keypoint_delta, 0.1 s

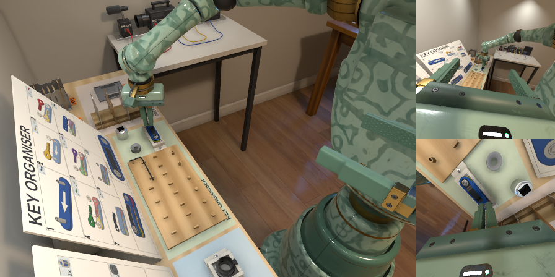R -177 532 636, -1 100 1, -100 -1 -7, 5. L 179 223 236, -67 7 74, 74 12 66, 110. Base. Camera 577, 1 69 73, 100 -1 0

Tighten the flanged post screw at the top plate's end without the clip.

R500500500497501498506501498 L500500500
